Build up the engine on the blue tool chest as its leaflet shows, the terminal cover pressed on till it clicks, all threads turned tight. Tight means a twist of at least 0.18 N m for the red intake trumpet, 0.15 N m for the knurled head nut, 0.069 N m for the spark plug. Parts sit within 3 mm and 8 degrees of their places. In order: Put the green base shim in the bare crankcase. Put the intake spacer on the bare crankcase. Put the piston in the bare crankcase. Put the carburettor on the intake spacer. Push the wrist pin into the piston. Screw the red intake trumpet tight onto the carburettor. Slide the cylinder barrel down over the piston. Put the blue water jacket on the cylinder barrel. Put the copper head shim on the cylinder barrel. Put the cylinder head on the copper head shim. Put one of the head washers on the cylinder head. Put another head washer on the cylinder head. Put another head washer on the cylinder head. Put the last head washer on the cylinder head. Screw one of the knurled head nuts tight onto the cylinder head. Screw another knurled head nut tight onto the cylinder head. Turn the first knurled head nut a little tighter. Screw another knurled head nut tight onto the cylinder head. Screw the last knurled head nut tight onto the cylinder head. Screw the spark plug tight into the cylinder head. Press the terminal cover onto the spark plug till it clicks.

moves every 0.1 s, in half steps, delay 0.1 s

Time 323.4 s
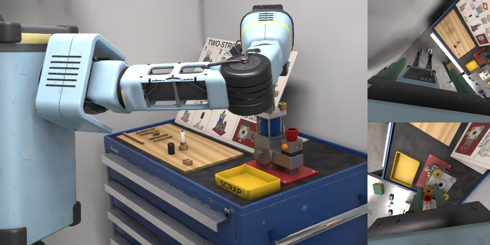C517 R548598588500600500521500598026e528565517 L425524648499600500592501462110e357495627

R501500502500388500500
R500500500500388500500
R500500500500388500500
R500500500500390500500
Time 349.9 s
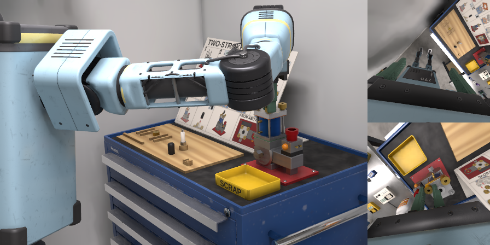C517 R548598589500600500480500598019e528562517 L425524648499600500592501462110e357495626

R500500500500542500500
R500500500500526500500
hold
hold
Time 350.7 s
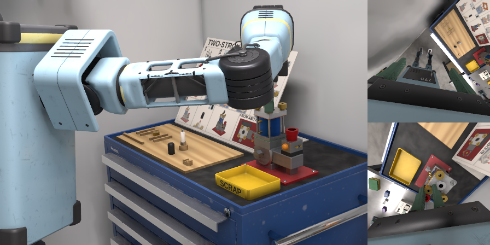C517 R548598589500600500525500597018e527562517 L425524647499600500592501462110e357495626

R500500500499554498500e503510505
R501500502499550498500
R501500502500532500500
hold
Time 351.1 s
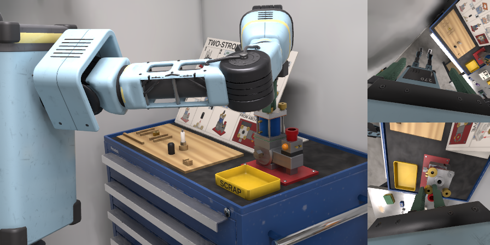C517 R548598588501600499557500582019e528563517 L425524647499600500592501462110e356495626

hold
hold
R501502502500520500500
R501502502500540500500
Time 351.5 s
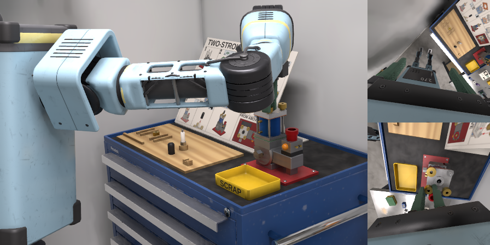C517 R548598588500600499561500579019e528563517 L425524647499600500592501462110e357495626

R501500502500546500500
R501500502500544500500
R501500502500528500500
hold
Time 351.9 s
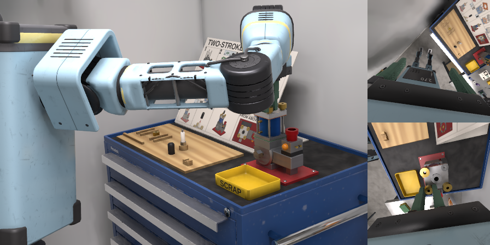C517 R548598589500600499583500556019e528564518 L425524647499600500592501462110e357495626

hold
R501500502502518499500
R501500502502538499500
R502500499500548500500
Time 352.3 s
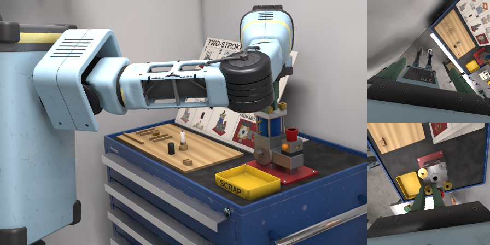C517 R548598589500600500588500547018e528563517 L425524647499600500592501462110e356495626

R502500499500550500500
R501500502500548500500
R501500502500544500500
R501500502500528500500
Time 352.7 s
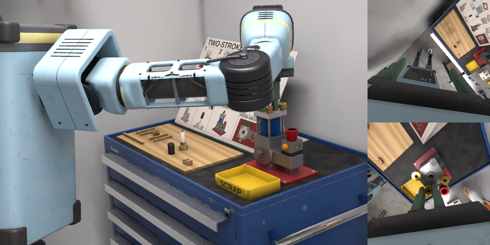C517 R548598589500600500599500513019e528563517 L425524647499600500592501462110e356495626

hold
hold
R502500499500500500510
R502500499500500500507
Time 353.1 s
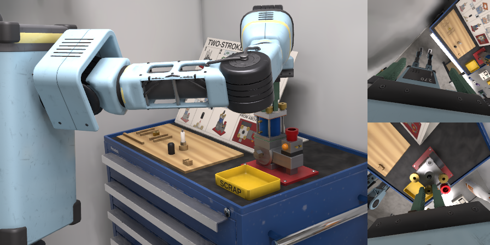C517 R548598589500600499600500505019e528564517 L425524647499600500592501462110e356495626

hold
R500502500
R500502500500494500500
R500500500500458500500
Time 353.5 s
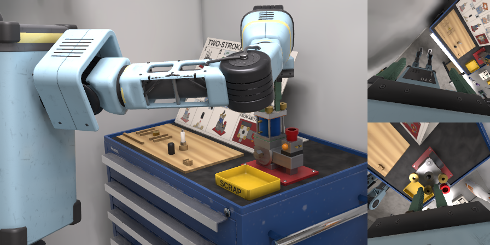C517 R548599589500600499600500506026e528563517 L426524648499600500592501462110e357495626

R498500501500420500500
R498500501500404500500
R500500500500402500500
R500500500500400500500
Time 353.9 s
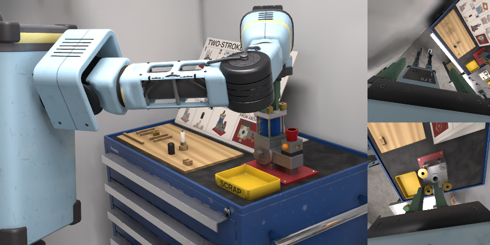C517 R548599589500600499581500559026e528563517 L425524648499600500592501462110e357495626

R500500500500400500500
R500502500500402500500
R500502500501408502500
R500500500501440502500
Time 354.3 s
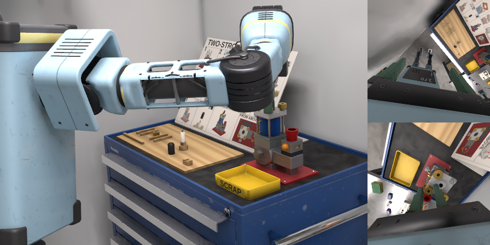C517 R548599589500600499519501598026e528563517 L425524648499600500592501462110e356495626

hold
hold
hold
R500500500500500500483
hold
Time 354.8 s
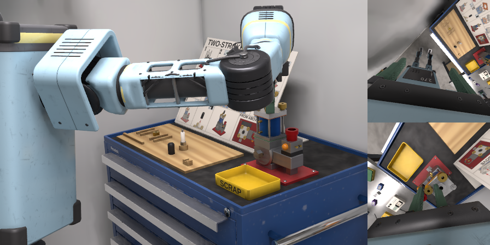C517 R548599589500600500502500600026e528563517 L425524648499600500592501462110e356495626

hold
hold
R500500500500506500500
R500500500500518500500
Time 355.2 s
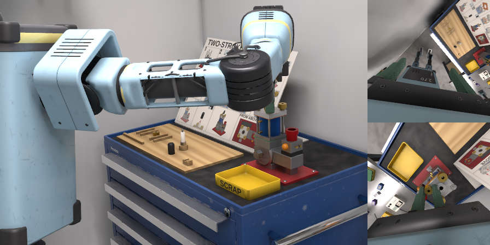C517 R548599589500600500502500600019e528563517 L425524648499600500592501462110e356495626

R500500500500520500500
R500500500500512500500
hold
hold
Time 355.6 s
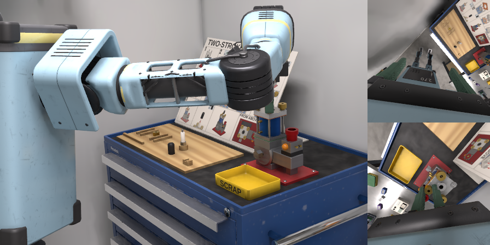C517 R548599589500600500513500599019e527562517 L425524648499600500592501462110e356495626

R500500500500518500500
R500500500499538498500
R500500500499546498500
R500500500500546500500
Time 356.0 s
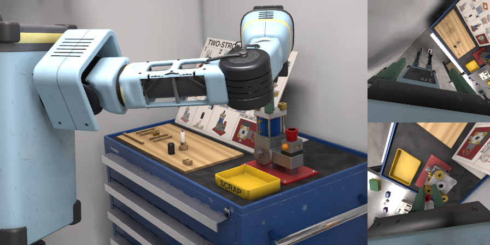C517 R548599589500600500526500596018e527562517 L425524647499600500592501462110e356495626

R501500502500548500500
R501500502500548500500
R501500502500548500500
R501500502500544500500
